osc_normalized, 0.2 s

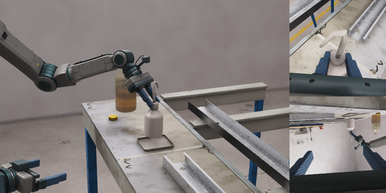R 710 -142 1110, 26 95 -17, -96 26 0, 110. L 748 472 1113, 69 -13 -71, -19 -98 0, 32. Camera 1484 -1106 1771, -41 84 -34, 90 44 0

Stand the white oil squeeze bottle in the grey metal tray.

[0.000, 0.000, 0.000, 0.000, 0.000, 0.000, -0.99, -0.004, 0.006, 0.005, 0.000, 0.008, 0.002, 0.58]
